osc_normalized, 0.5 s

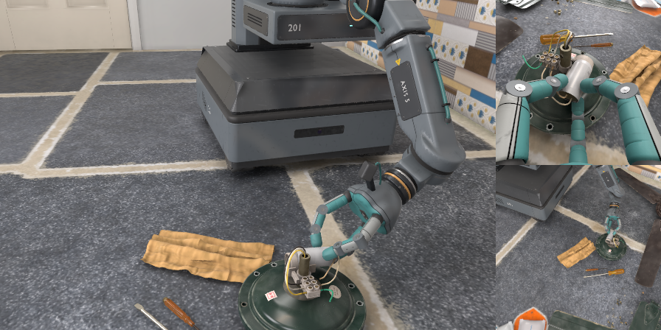R 696 -187 105, 20 -87 -46, -94 -4 -34, 23, tips 0 -23 145, 10 5 142, -20 11 146. Camera 1191 -452 527, -86 24 -45, 27 96 1

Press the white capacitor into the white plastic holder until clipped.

[-0.002, -0.003, -0.005, -0.045, 0.012, 0.032, 0.90, 0.000, 0.000, 0.000, 0.000, 0.000, 0.000, 0.000, 0.000, 0.000]
